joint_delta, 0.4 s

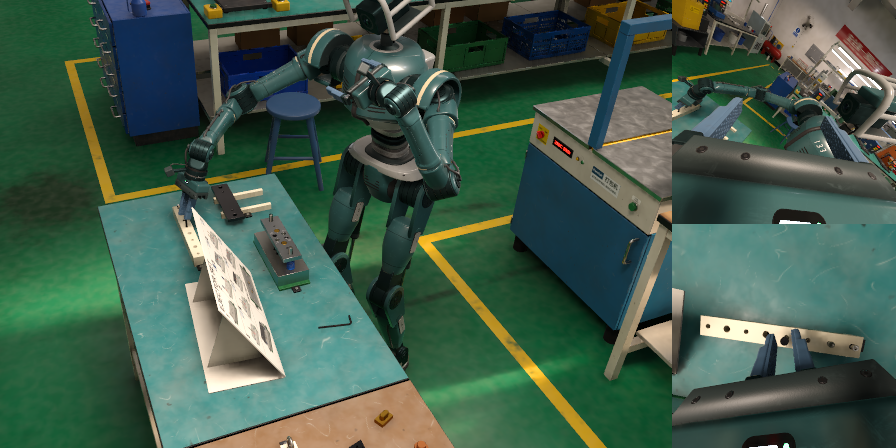R joints 57 35 -64 69 51 -67 36, 623 -263 86, 37 -1 -93, -6 -100 -1, 21. L joints 66 39 -10 98 -44 87 -2, 375 162 608, -20 -97 -11, -90 14 41, 110. Torso joints 476. Base. Camera 1634 1284 1367, -60 -54 -59, -69 72 4

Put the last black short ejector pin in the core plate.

R500500500500500500500479 B500500500
